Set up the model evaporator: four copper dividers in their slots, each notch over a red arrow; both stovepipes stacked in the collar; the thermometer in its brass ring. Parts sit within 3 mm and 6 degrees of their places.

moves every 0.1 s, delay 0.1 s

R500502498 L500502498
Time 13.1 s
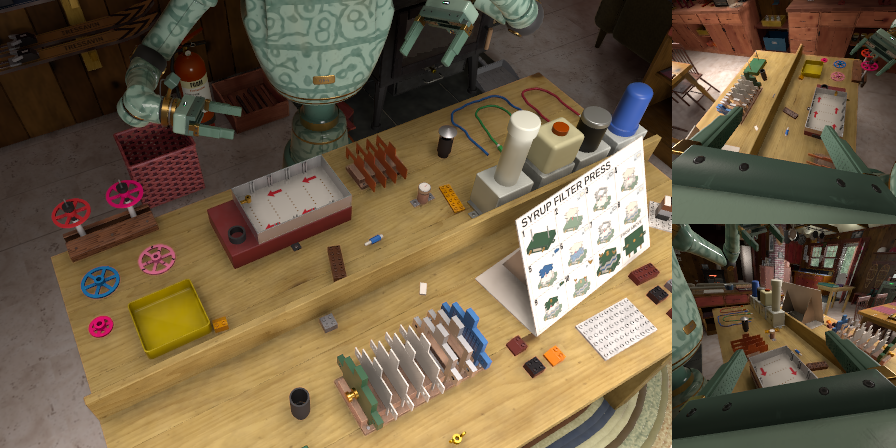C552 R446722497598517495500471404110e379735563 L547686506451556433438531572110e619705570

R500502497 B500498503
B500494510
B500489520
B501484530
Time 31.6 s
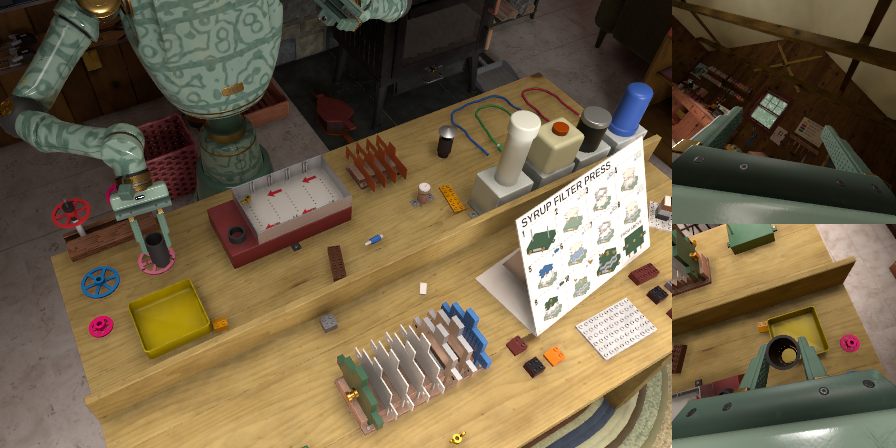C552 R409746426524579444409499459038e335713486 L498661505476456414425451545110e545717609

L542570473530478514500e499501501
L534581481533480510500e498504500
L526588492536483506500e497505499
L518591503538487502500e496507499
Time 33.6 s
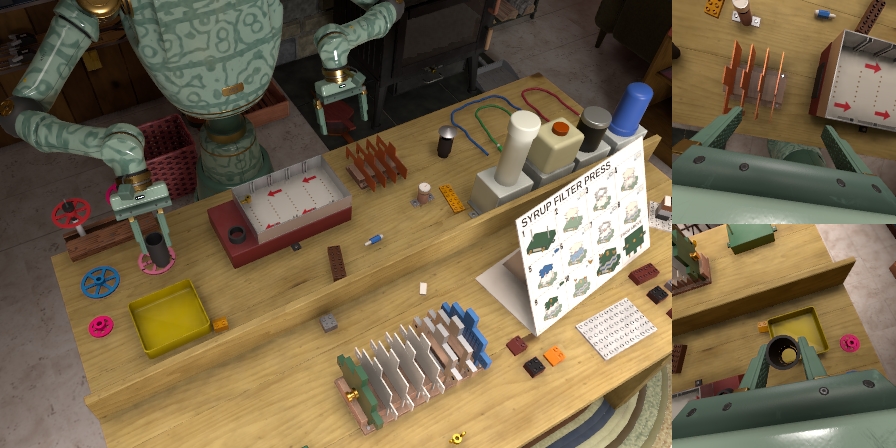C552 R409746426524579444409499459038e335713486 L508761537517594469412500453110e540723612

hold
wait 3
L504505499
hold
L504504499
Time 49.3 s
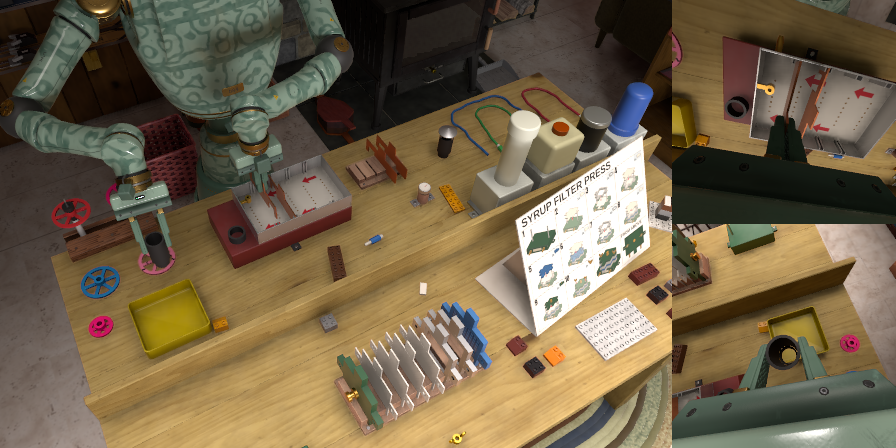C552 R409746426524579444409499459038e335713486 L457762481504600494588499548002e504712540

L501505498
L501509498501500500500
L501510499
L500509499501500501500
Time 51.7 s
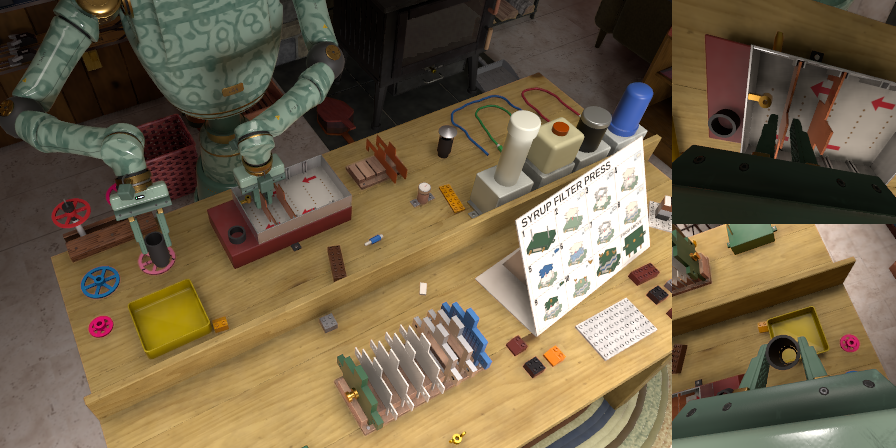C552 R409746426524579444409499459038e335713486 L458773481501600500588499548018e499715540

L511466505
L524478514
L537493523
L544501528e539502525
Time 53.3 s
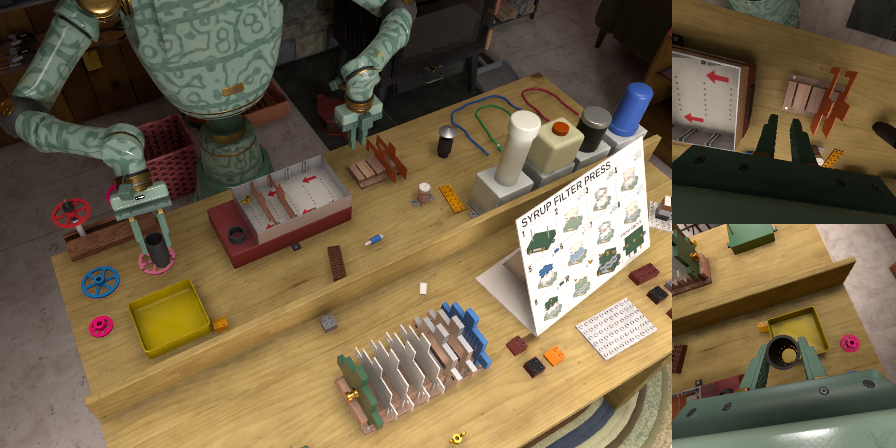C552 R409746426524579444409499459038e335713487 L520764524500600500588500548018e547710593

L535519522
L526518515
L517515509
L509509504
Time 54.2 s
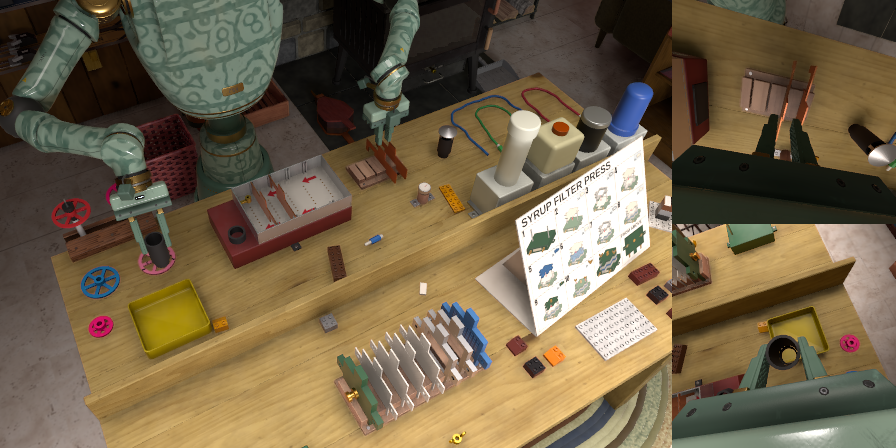C552 R409746426524579444409499459038e335713487 L534772534501600500588499548018e548711603

L503528500
L502530499
L502527499
L502522499
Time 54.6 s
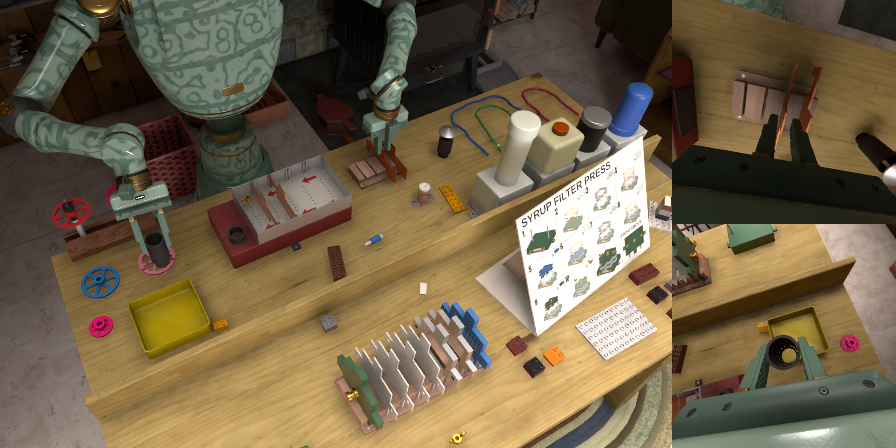C552 R409746426524579444409499459038e335713486 L534783534500600501588499548018e545716602

L503513499
L502506499
hold
L502503499500500500481
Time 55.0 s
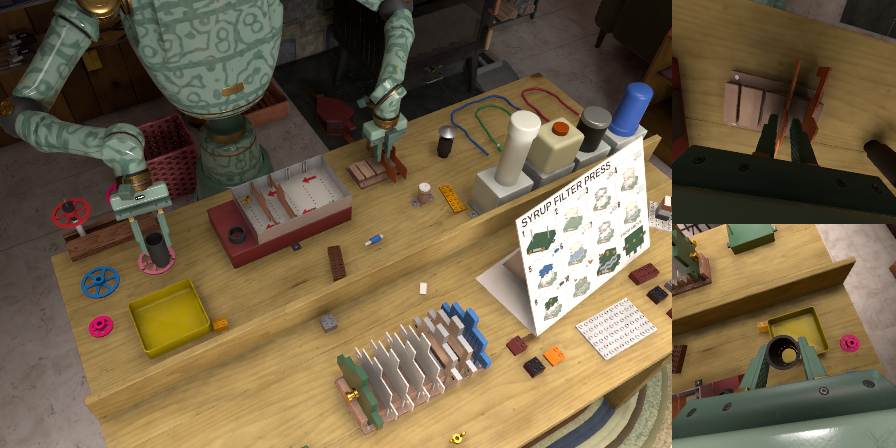C552 R409746426524579444409499459038e335713486 L534787534501600500588499548018e545717602

hold
hold
hold
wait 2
L502493499
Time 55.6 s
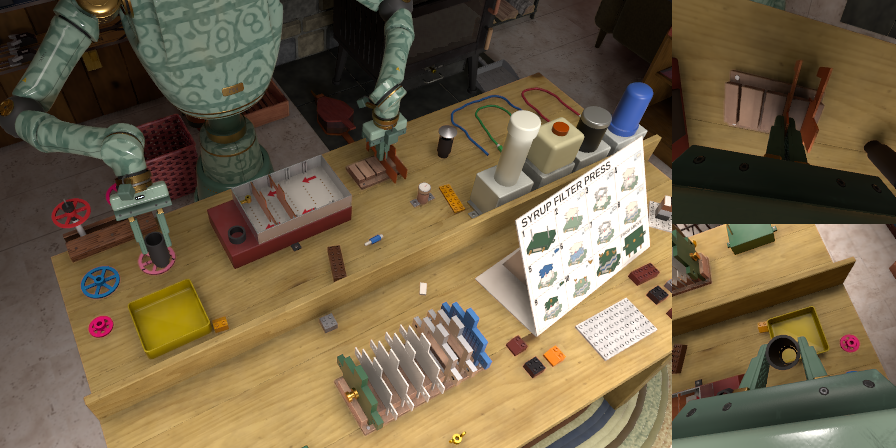C552 R409746426524579444409499459038e335713487 L534787534501600500588499548002e545717602

L502481499
L502470499
L502461499500502500500
L499456497500510500500
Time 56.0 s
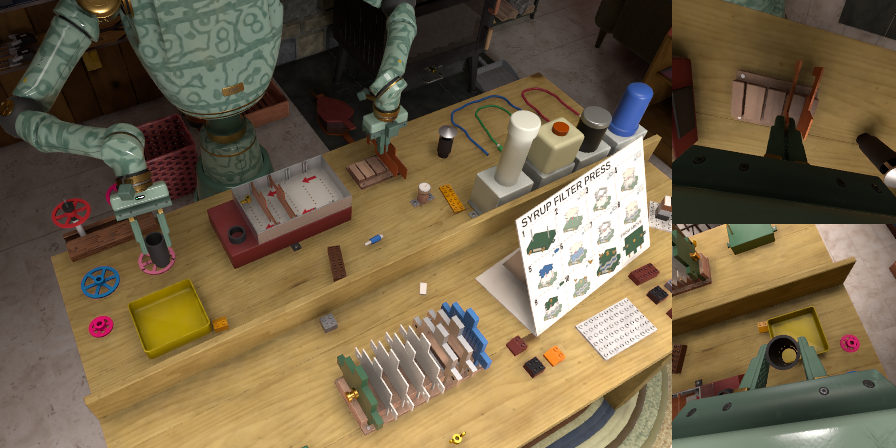C552 R409746426524579444409499459038e335713486 L534777534501600500588499548002e548711603

L495455493500520500500
L490462488500533500500
L484473484499544501500
L479482480499549501500
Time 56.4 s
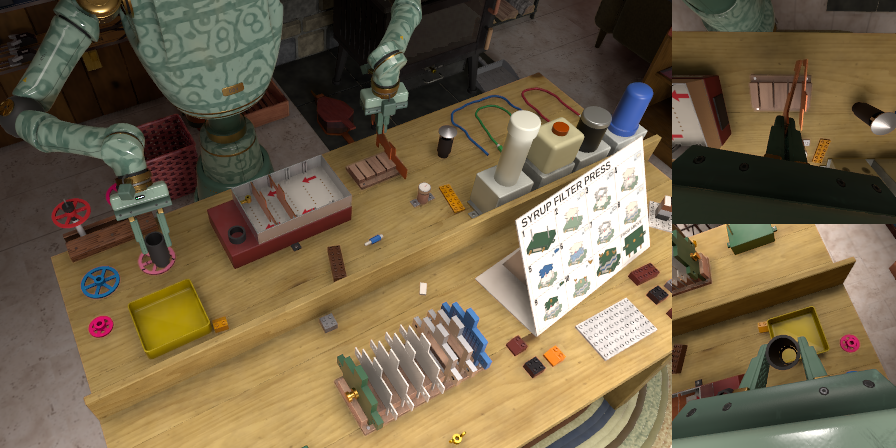C552 R409746426524579444409499459038e335713486 L530758531501600499599499511002e550706599

L475489478499551501500e494506475
L472495476500551501500e491510471
L469499474500550502500e488510467
L469501473500549502500e486509466
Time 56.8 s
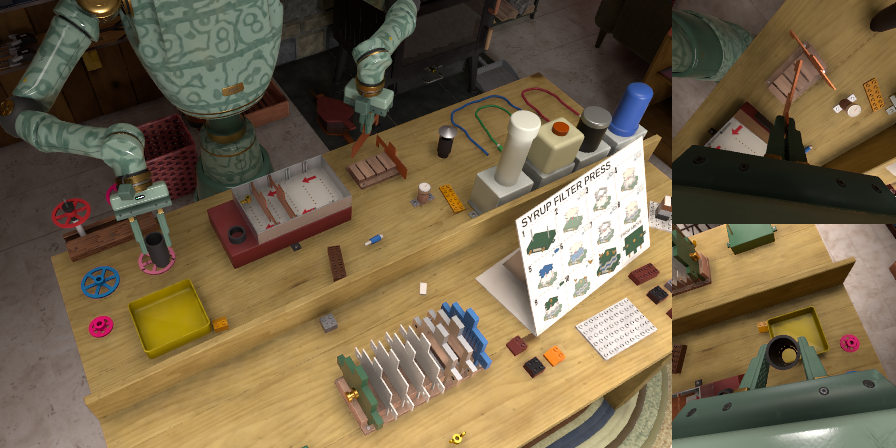C552 R409746426524579444409499459038e335713486 L517753522498600499578501438002e545711586

L469501473499550502500e483509466
L469501473499550502500e480508465
L469502473499550501500e478507465
L468502473499550501500e475506465
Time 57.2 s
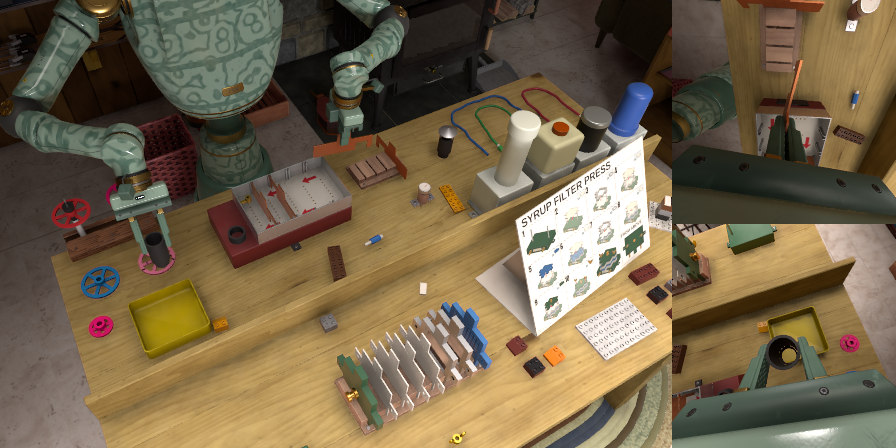C552 R409746426524579444409499459038e335713487 L503753510496600502513503401002e536716570

L469501473500549502500e472505466
L469501472500550502500
L469503473499549502500e472498469
L473508476499543501500e474499475
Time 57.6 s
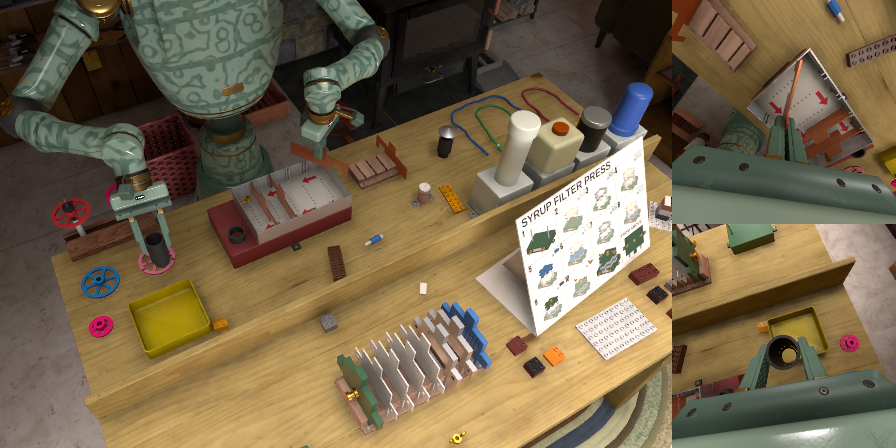C552 R409746426524579444409499459038e335713487 L488754499496600506440503420002e522718556

L479513480499535501500
L489519488499519501500
L498520494499506501500
L502514498
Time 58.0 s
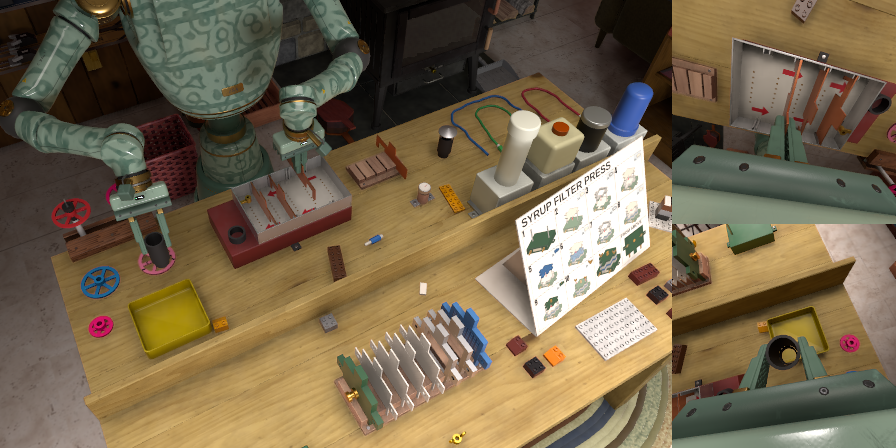C552 R409746426524579444409499459038e335713487 L479759493498600507412502452002e513723552

hold
hold
hold
L502502498
hold
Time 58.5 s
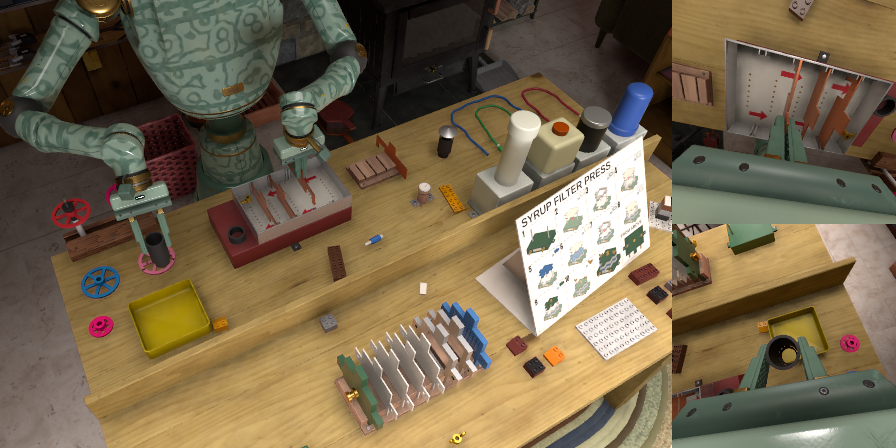C552 R409746426524579444409499459038e335713486 L480761493498600507412501452002e513724553

L502504498499500500505
L501508498
L500511498
L501512498
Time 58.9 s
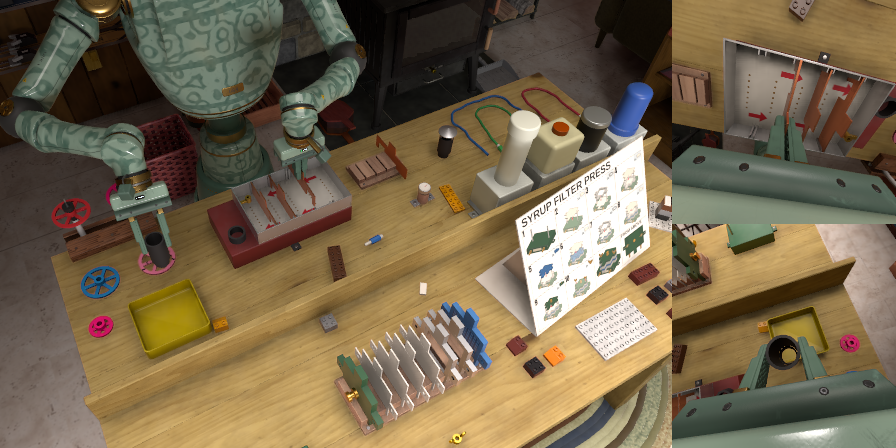C552 R409746426524579444409499459038e335713486 L479764493498600506412501452002e512725553

L502511497498500500500
L502509497496500499500
L502508498496500498500
L502510499496500498500
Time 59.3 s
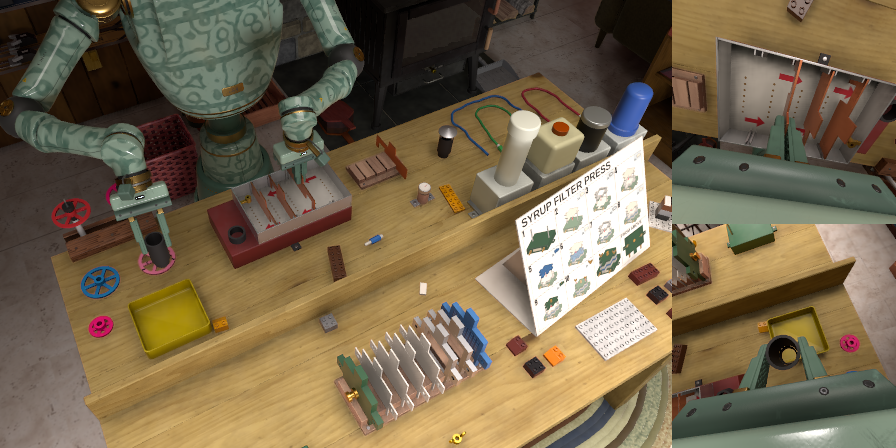C552 R409746426524579444409499459038e335713486 L479767493500600502412500452002e511728556

L501514499
L501517498e493509506
L501517498
L502517498
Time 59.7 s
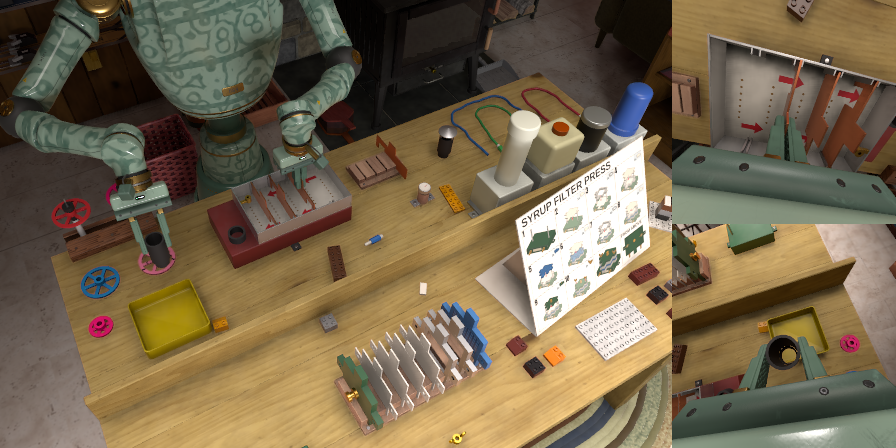C552 R409746426524579444409499459038e335713487 L479773493500600500412500452002e509732558

L502513498
hold
hold
L502505498500500500515
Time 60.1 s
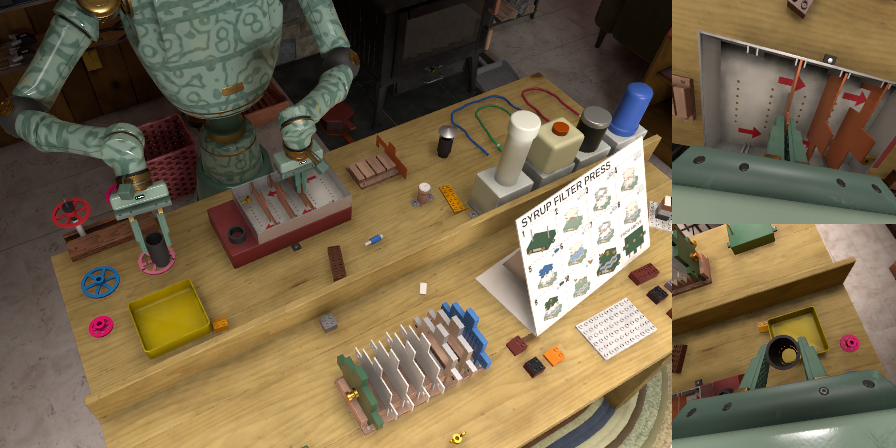C552 R409746426524579444409499459038e335713487 L479775493500600500412500452002e508732559

hold
hold
hold
L501501499
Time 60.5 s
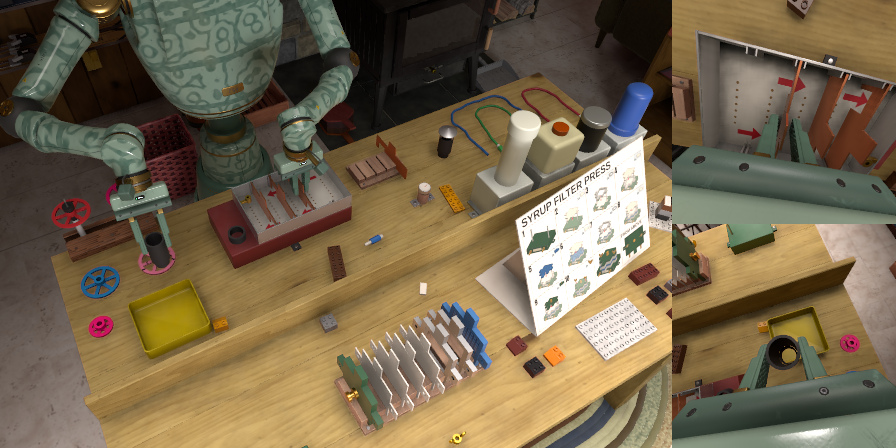C552 R409746426524579444409499459038e335713487 L479776493501600500412500452017e508732559

L501494499
L502484499
L505473501499500500500
L509467505498500499500
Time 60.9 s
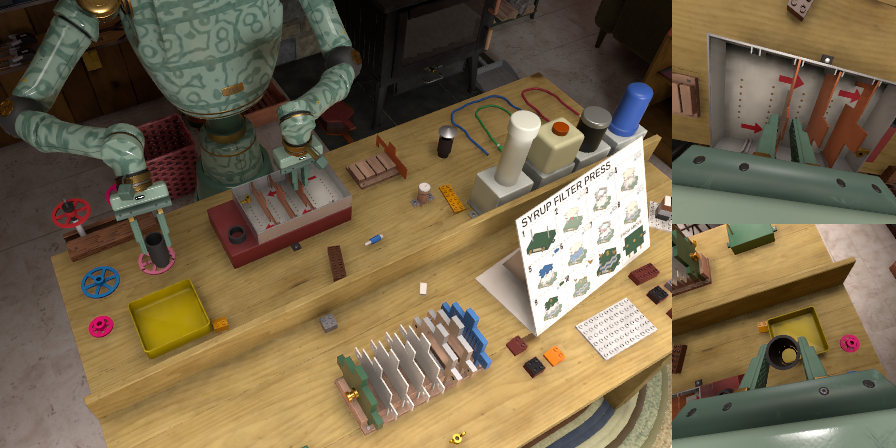C552 R409746426524579444409499459038e335713487 L480768494501600499412500452017e511730558

L521478516495500497500e525494514
L532494526492500495500e529505533
L538502531491500495500e529508543
L539504533491500495500e527507547
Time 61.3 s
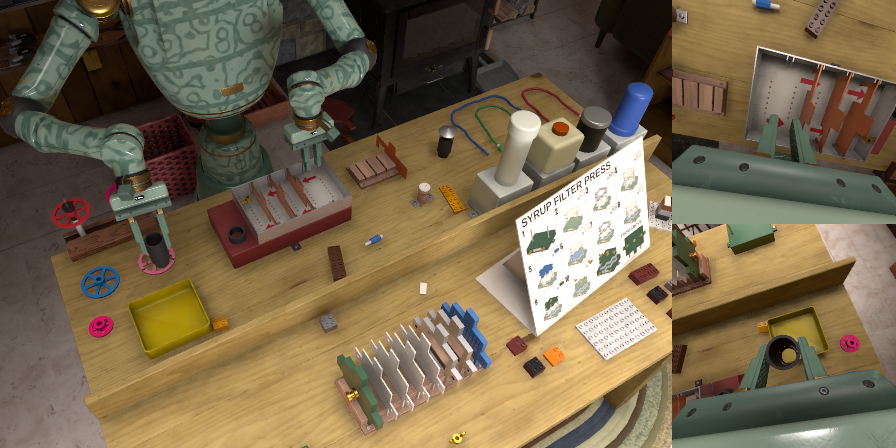C552 R409746426524579444409499459038e335713487 L492762504507599488412500452017e523731571

L539505532491500495500e523506551
L538505532491500495503e520503554
L538504532491500495500e518498557
L539504532491500495500e517493560
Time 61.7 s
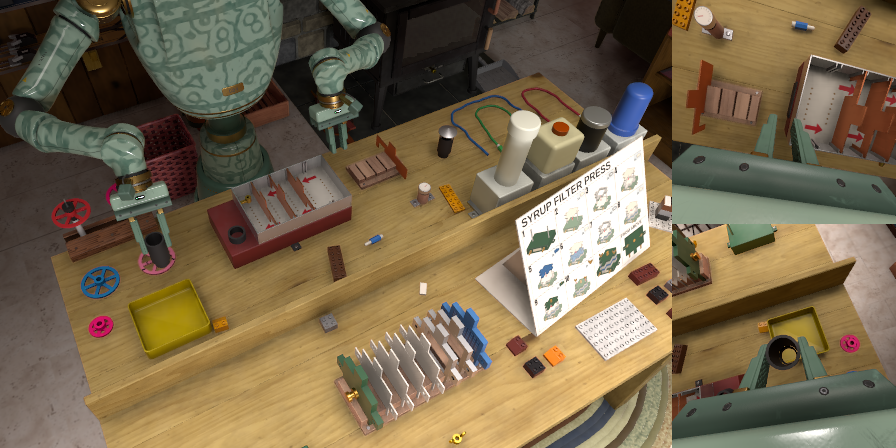C552 R409746426524579444409499459038e335713487 L508762519515595473412500452020e532732595

L539505532490500494500
L538505532490500494500
L537506532490500495500
L536510531490500495500
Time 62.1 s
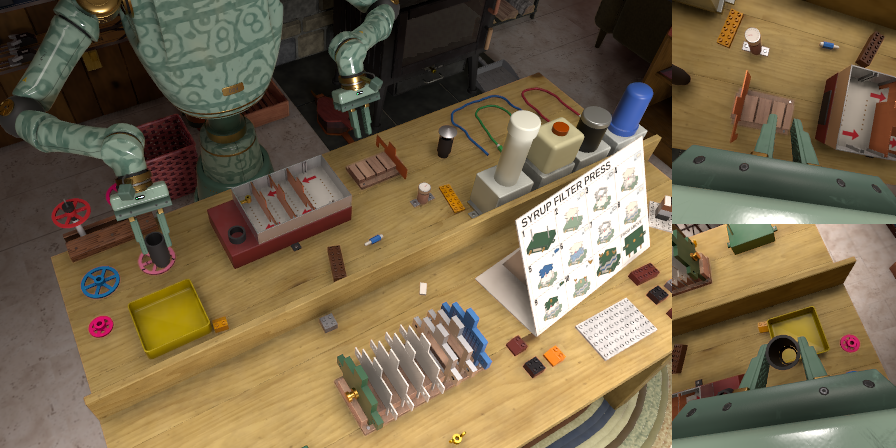C552 R409746426524579444409499459038e335713487 L524763534523588459413500452020e539722623

L532516527490500494500
L528521522491500495500
L520520515493500496500
L513516509495500498500
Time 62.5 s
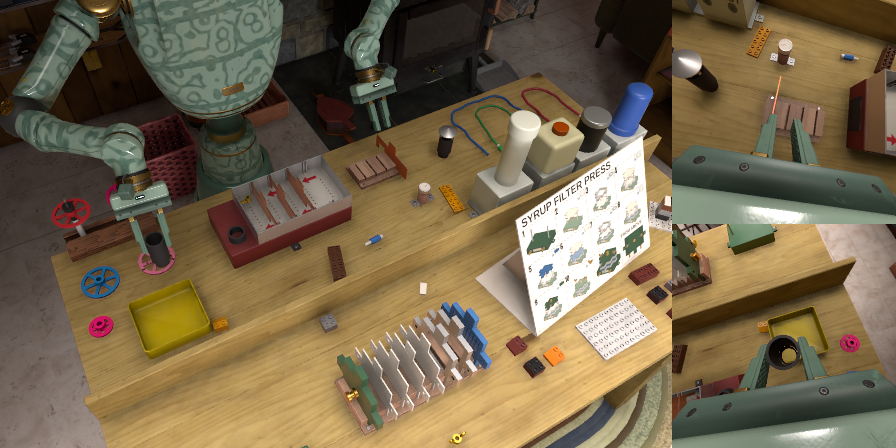C552 R409746426524579444409499459038e335713487 L536770544530580447412501452020e541708638

L508509503497500499500
L504505500
L502503499
hold
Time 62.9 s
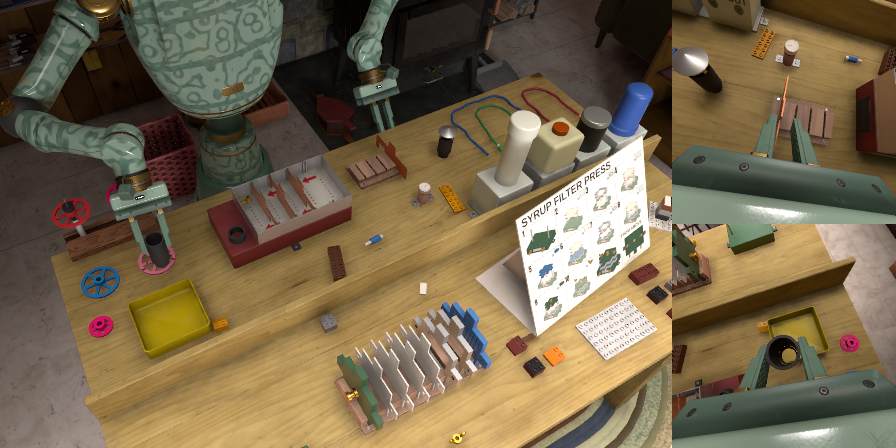C552 R409746426524579444409499459038e335713487 L537772545531578445412501452020e541706639

L503504498
L505509495
L507515492
L509520489
L510523487
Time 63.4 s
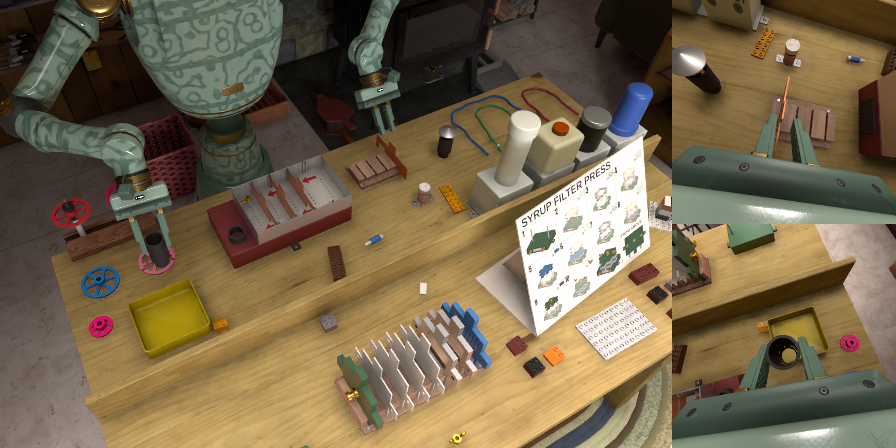C552 R409746426524579444409499459038e335713487 L539776543531578445412501452020e540712638

L510524486
L509523486
L508519488
L507515490
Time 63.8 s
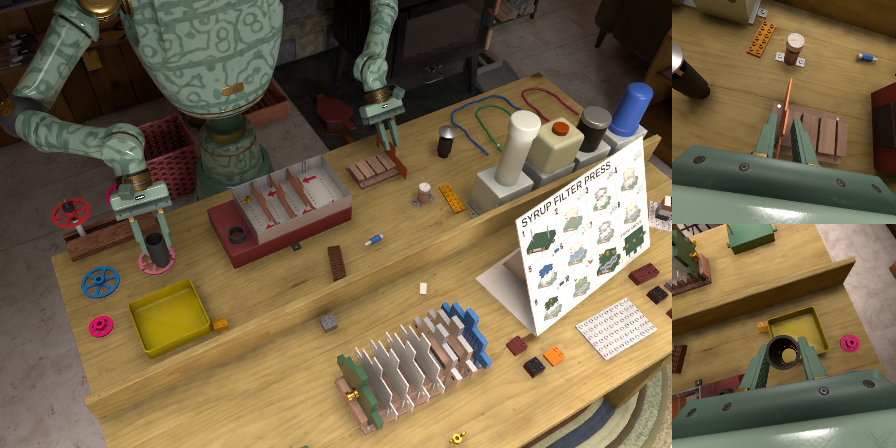C552 R409746426524579444409499459038e335713487 L542785538531578445412501452020e537720633

L505510494
hold
hold
L501502499501500500479
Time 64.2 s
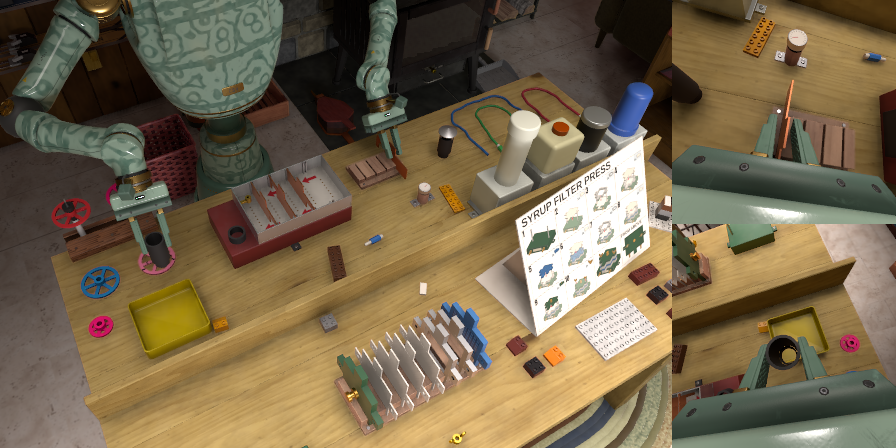C552 R409746426524579444409499459038e335713487 L543787536531578445412501452020e536721632

hold
L502503499
hold
hold
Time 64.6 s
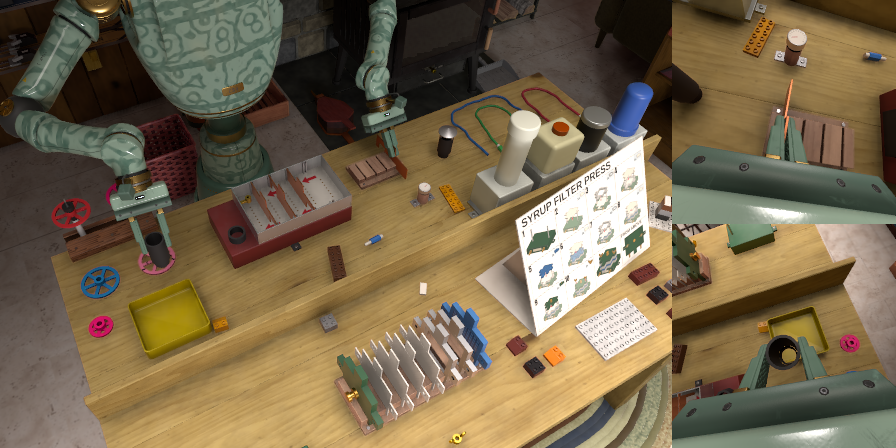C552 R409746426524579444409499459038e335713487 L543787536531578446412501452002e536721631

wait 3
L502503500
hold
hold
L502493500e500494510
L501483498
L492475491
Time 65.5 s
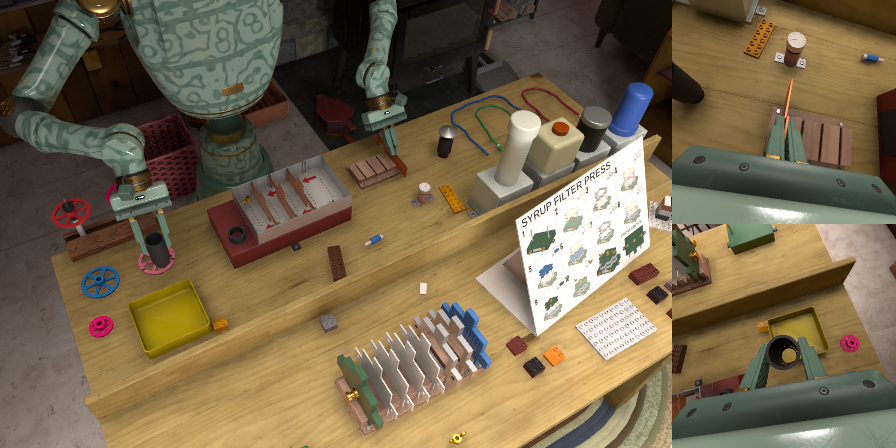C552 R409746426524579444409499459038e335713487 L543783536531578446412501452002e537720632

L481473483
L472474476501500501500
L467476471
L465477469501500501500
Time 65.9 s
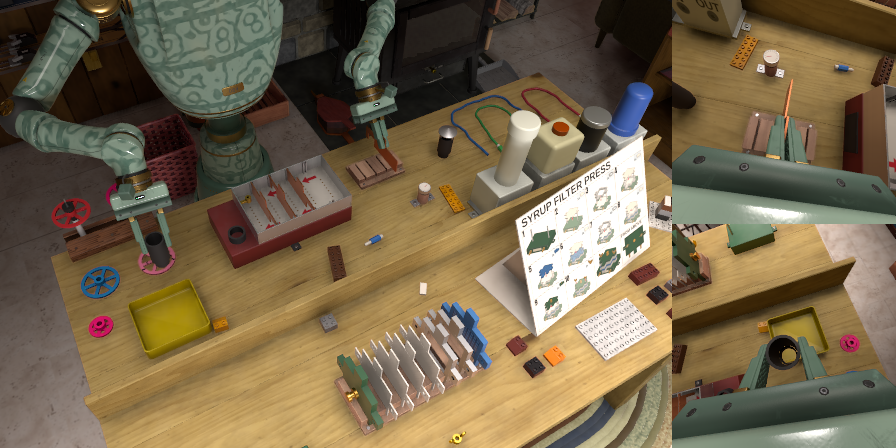C552 R409746426524579444409499459038e335713487 L531771526530579447412501452002e536726624

L465479470502500501500
L464480469e476531457
L463482469501500501500e471530454
L462487468501500501500e467526452
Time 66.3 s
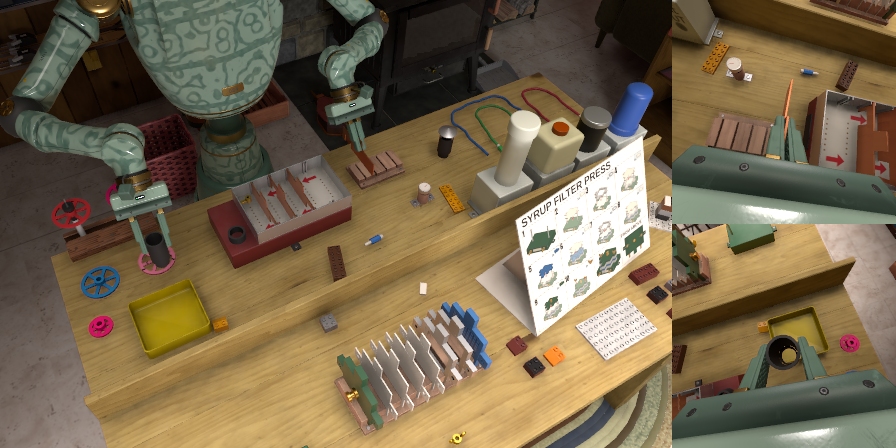C552 R409746426524579444409499459038e335713486 L514761513529581449413501451002e527738604

L461493467501500501500e463521452
L461499467501500501500e461517456
L465503470501501501500e463512463
L475508479501501501500
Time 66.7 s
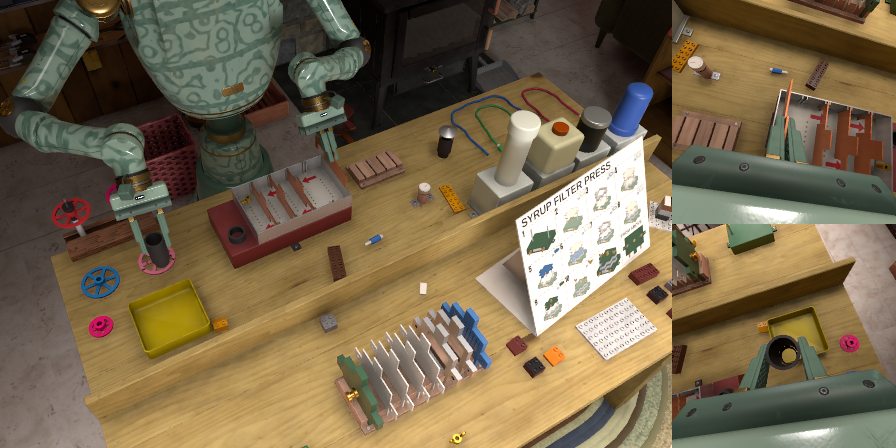C552 R409746426524579444409499459038e335713487 L496759499528582450413501452002e514744585

L486512488
L495510495
hold
hold
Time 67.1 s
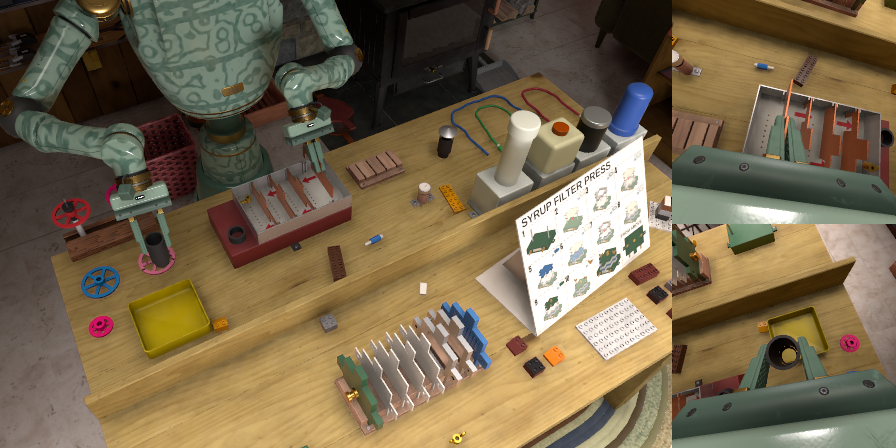C552 R410746426524579444409499459038e335713486 L492761496528582450412500452002e511744582

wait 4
L501502499
hold
hold
hold
L501507500501500500505
L501511500
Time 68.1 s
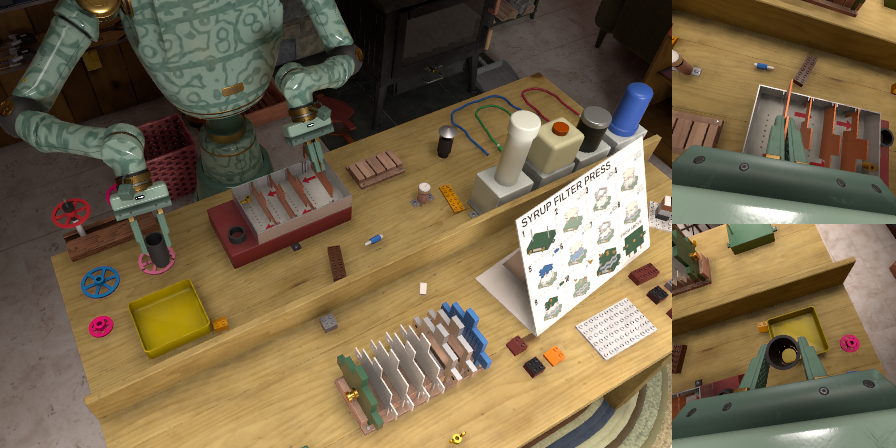C552 R409746426524579444409499459038e335713486 L492761496528582450412500452002e511744582

L501512499
L502511498500500500500
L502510499498500499500
L501509499496500498500
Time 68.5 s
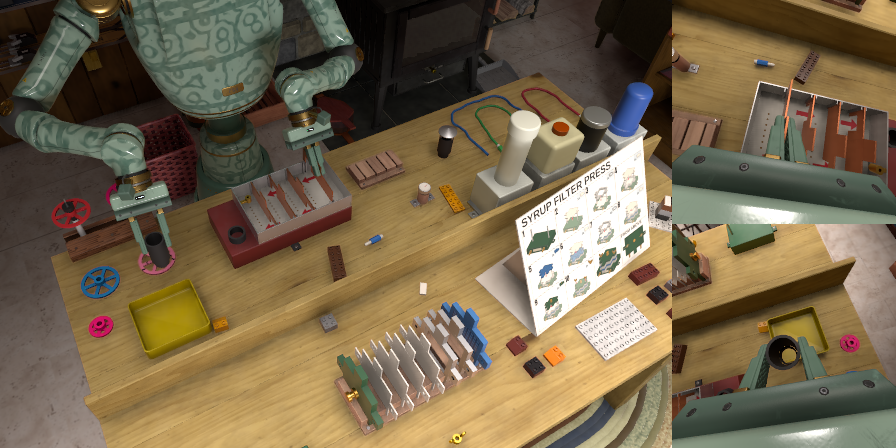C552 R409746426524579444409499459038e335713486 L492765496528582451413501452002e512744583

L500509500496500498500
L500511501497500498500
L500515501
L501517500
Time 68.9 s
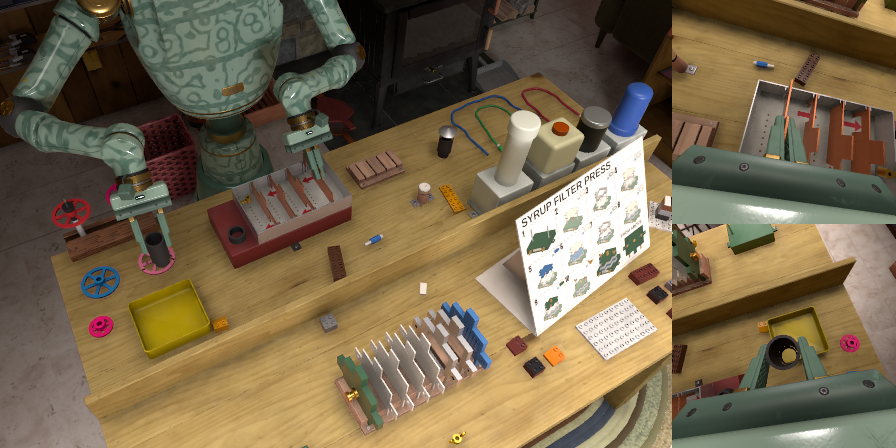C552 R410746426524579444409499459038e335713486 L492769496531578446413502451002e513744586

L501517500
L501516499
L501511499
hold
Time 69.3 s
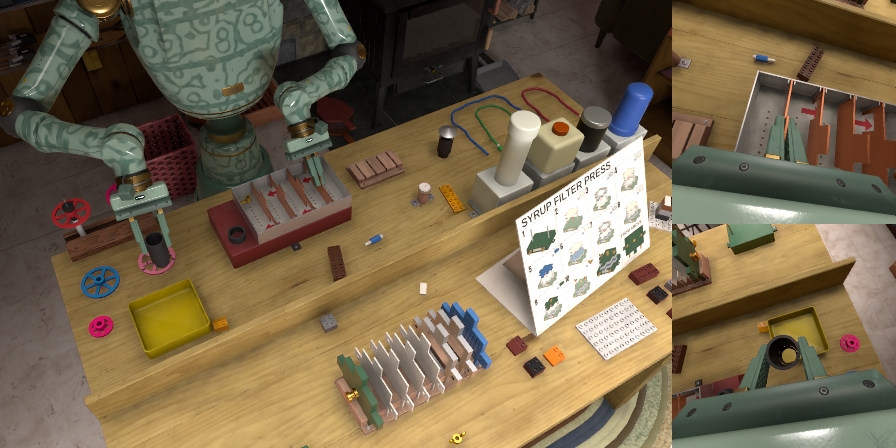C552 R409746426524579444409499459038e335713486 L492775496531578446413502451002e514744586

hold
L501505500500500501516
hold
L502504499
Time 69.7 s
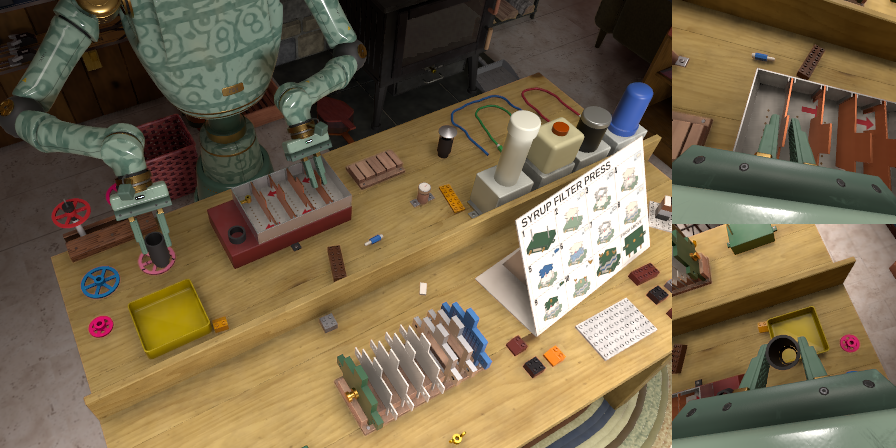C552 R409746426524579444409499459038e335713487 L492776496531578446413501452018e514744587

hold
R503501500 L501500499
R508502504500499500500 L500493502
R516503510500497500500 L500484505
R526504518500495500500 L503474512500499500503
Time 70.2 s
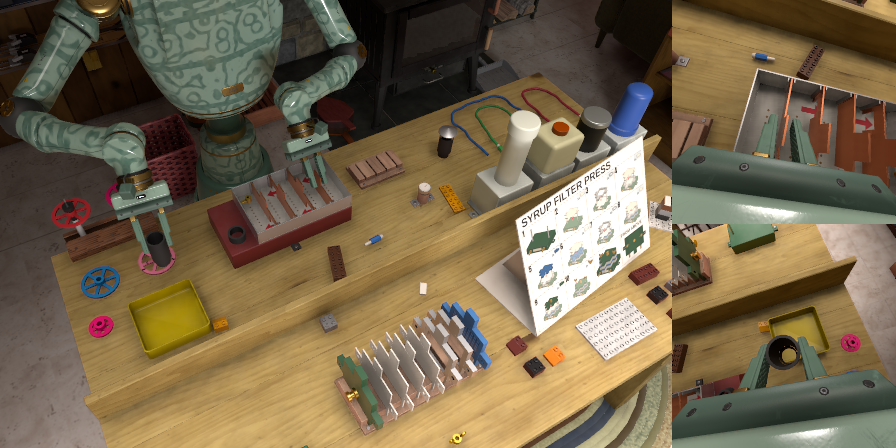C552 R411747428525579445409499458038e337714486 L492773497531578446413501451018e514744587

R533505525500495500500 L509470518500498499511
R539506529501494499500 L524480524500497499500
R540506530501493499500 L539495528500495499509
R541506530500493499500 L545502529500495499500
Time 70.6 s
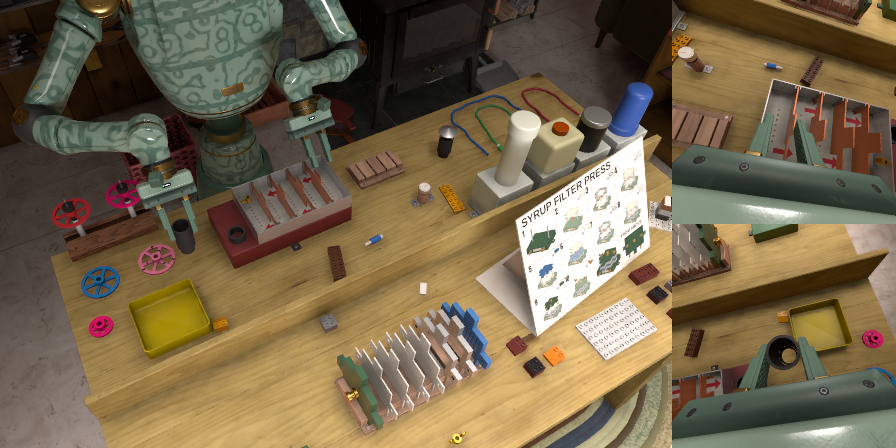C552 R426748440531579447413500450038e345719485 L498762506533578446414501448038e519743596

R541506530500493499500 L545502529499495500509
R539509529500494500500 L545502529499494500500
R535513526501494500500e513514507 L544502530500494499508e517482541
R523521516 L544503529500495499500
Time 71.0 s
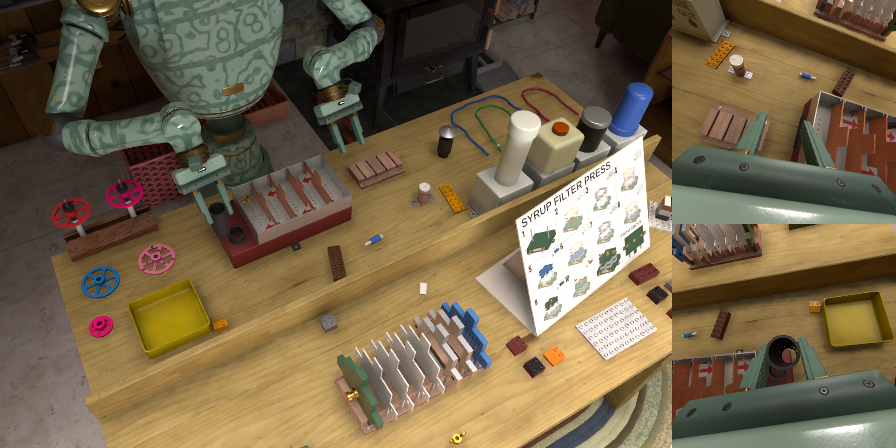C552 R443751453536579451419500442038e357726486 L518762520538577448419501441055e531734613

R511528507500498499500 L544503529500495499509
R504527502 L545502529500494499500
R502521499 L544502529499494499509
R501513499 L544502529499494500500
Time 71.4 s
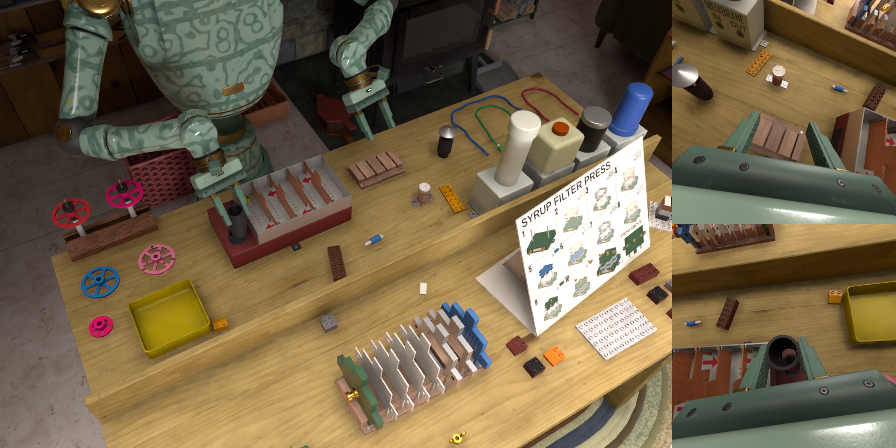C552 R447761457538579452421501439038e358730489 L537761533544575451425501434073e540718629

L545504530500494500507
L545508529500494499500
L543514526499494499500
L537524522499494499500
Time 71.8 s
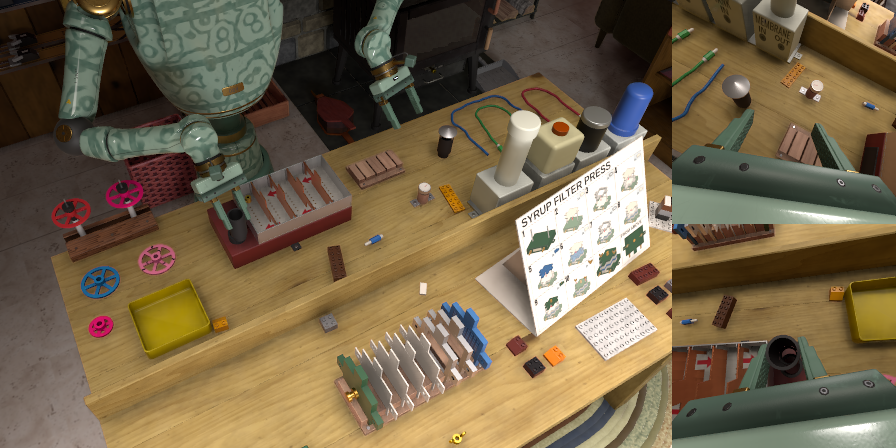C552 R446763457538579452421501439038e357730490 L556763547549574454431501428080e545699638

L531530518500494499500
L523528513500495499500
L515521508
L508513503
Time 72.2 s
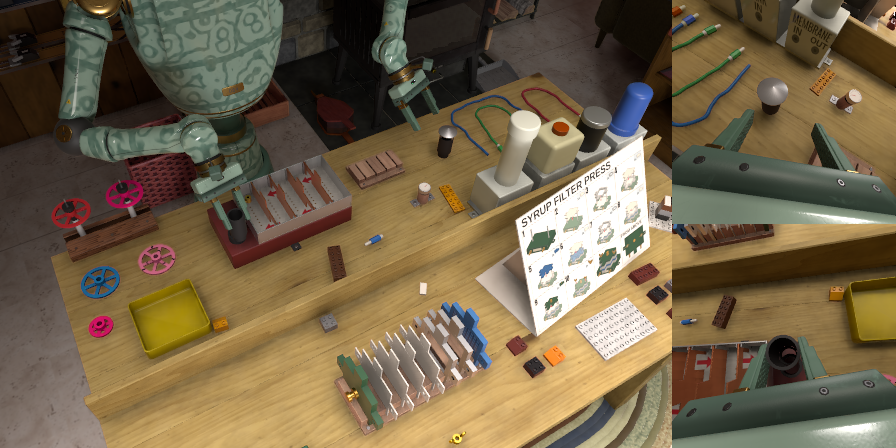C552 R446763457538579452421501439038e357730490 L567773555553573457436500423080e544700639

L504506500501499500500
hold
hold
hold
